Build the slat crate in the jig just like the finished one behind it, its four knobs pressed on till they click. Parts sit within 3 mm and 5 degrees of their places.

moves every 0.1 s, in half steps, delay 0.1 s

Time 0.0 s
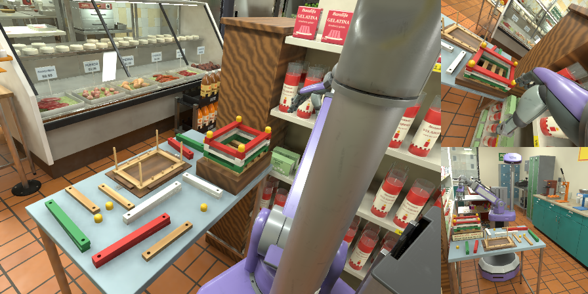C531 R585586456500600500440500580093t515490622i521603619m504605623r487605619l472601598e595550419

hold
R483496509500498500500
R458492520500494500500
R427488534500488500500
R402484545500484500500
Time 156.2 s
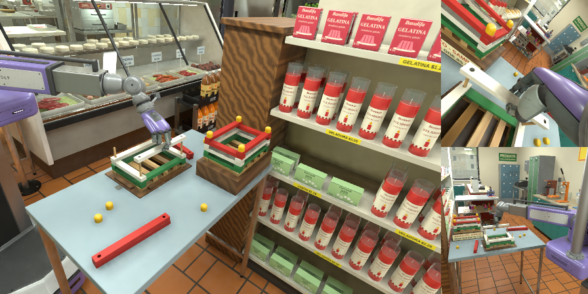C531 R463629461501600500581499441019t514531622i524565623m506565622r492528564l483531556e413579474

R496510502500502500500
R497510501
R498510499
R498510499
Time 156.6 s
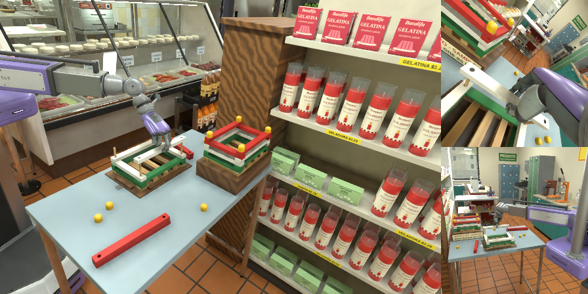C531 R463631462501600500580499440019t514531622i524565623m506565622r492528564l483531556e413580475

R498510499
R497510498
R497506498
hold
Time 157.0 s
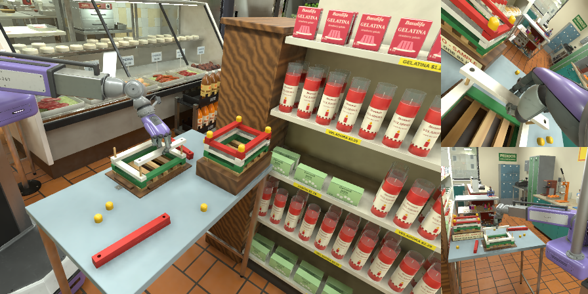C531 R463634462501600500580499440019t514531622i524565623m506565622r492528564l483531556e413582475

R498498499
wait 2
R498514499
R498532499
R498546499
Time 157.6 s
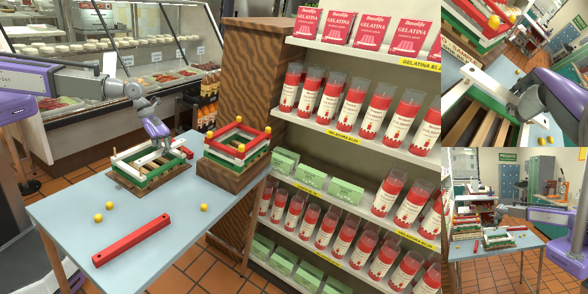C531 R463635462501600500580499440019t514531622i524565623m506565622r492528564l483531556e413583475

R498546499
R497540498t503515495i498490498m500492497r500501499l500500501
R497532498
R497518498
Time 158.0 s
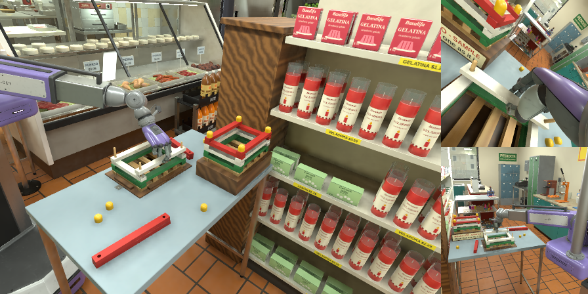C531 R463644462501600500580499440019t514531622i523565623m506565622r492528564l483531556e413591475

R498506499
hold
hold
R498498499t501508498i500495499m500496499
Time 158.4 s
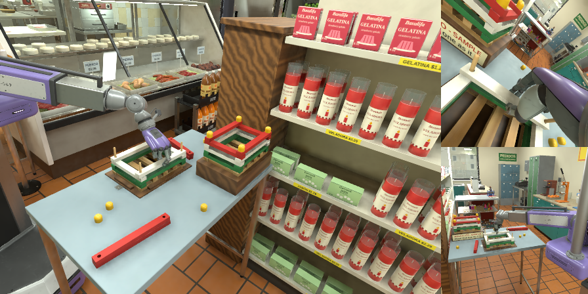C531 R463646462501600500580499440019t515531622i523564623m506565622r492529564l483531556e413593475

R498500499t500501500i501500500m500501500r500499500
Rt500499500i500501500r500499500
Rm500501500r500500499
Rt500499500i499501500r500501500
Rm500501500
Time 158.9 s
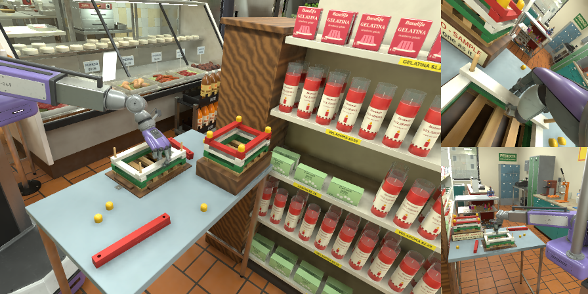C531 R463647462501600500580499440023t514528622i523567623m506567623r492529564l483531557e413593475

Rt500495500i500505500m500505500l500500501
R498494499i500505500m500505500r500500503l499501504
R498470499500494500500t501496500i501504500r500499506l500500506
R497444501500488500500m500501500r499501509l500500510
R498426508500476500500r499502507l500500506
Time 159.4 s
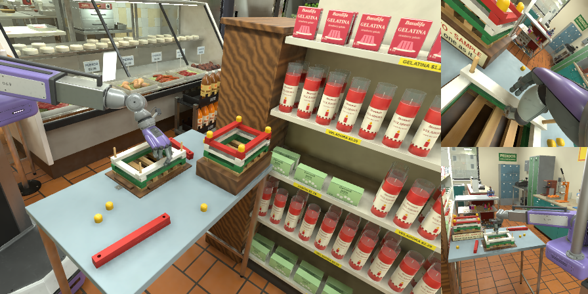C531 R463642462501600500582499443033t515524622i524572623m506572623r492529571l482531563e412589474

R500420516500466500500r499502505l500501504
R503426532500460500500r500501503l500501502
R506436545500458500500r500501503l500501502
R511454562500458500500l500501502
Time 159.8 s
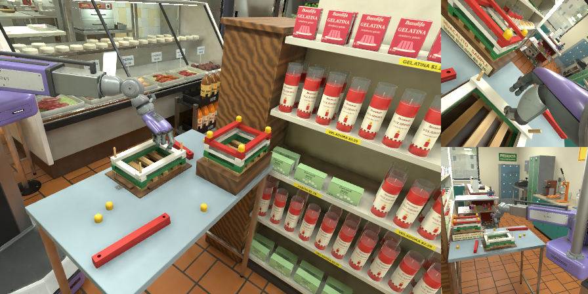C531 R464630466501600499592499460033t515523622i524572623m506572623r491531576l482532567e411580473

R512468572500458500500l500500503
R513484577502458501500
R512496579503458499500
R512506579503458499500
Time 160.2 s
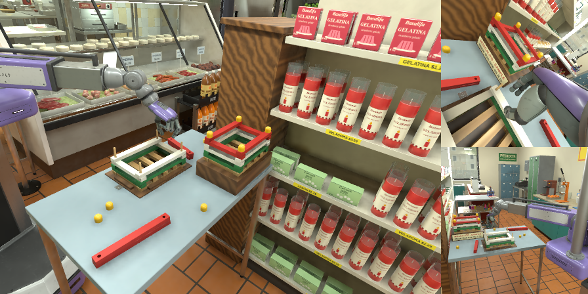C531 R466625480500600499599500487033t515523622i524572623m506572623r491531578l482532570e412575478

R512512579500458500500
R512518576500458500500
R512524576502458501500
R511530573502458501500
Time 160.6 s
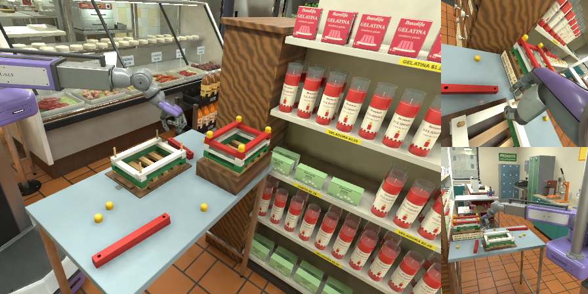C531 R469627495501600499599500515033t515523622i524572623m506572623r491531578l482532570e416576484

R512534572502460501500
R510540566503460499500
R509550561503458499500
R508558551500458500500
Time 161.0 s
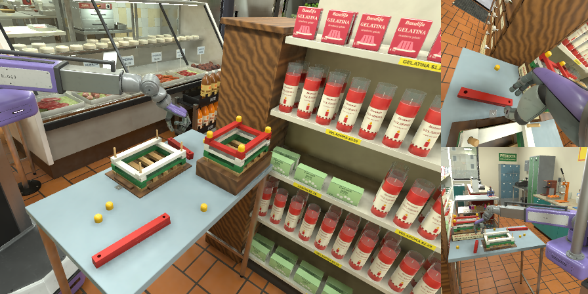C531 R472635508500600500591500541033t515523622i524572623m506572623r491532578l482532570e422582490

R507566541500458500500
R503566527500462500500
R501558514502468501500
R500536504502480501500
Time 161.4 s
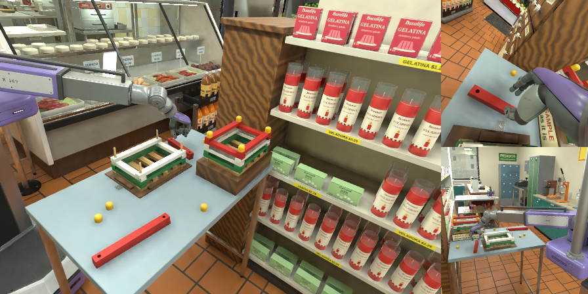C531 R473647516500600499577500563033t515523622i524572623m506572623r491532578l482532570e428592492

hold
R497500498
hold
hold
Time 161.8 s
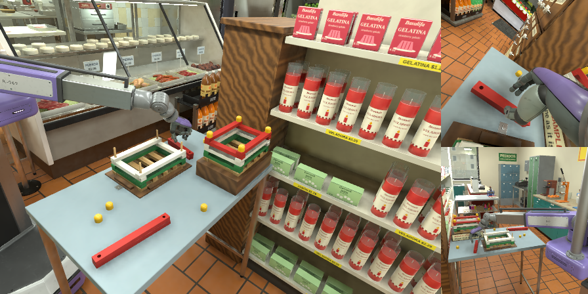C531 R473650516500600500573500568033t515523622i524572623m506572623r491532578l482532570e430597491

R497518498
R497538498501498498500
R497548498
R497538498
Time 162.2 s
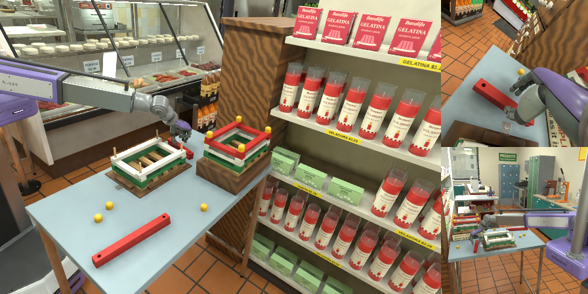C531 R473655516500600500573500569033t515523622i524572623m506572623r491532578l482532570e430600491

R497520498
hold
R498500499
hold
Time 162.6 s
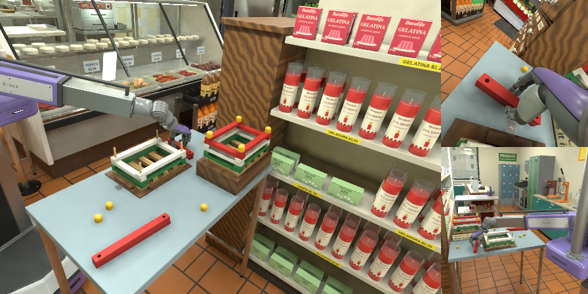C531 R473659516500600500573500569033t515523622i524572623m506572623r491532578l482532570e430604491

hold
R498496499t500504500i500494500m500497500
Rt500505500i500493500m500496500
Rt500505500i500492499m500496500
Rt500504500i500492499m500496500
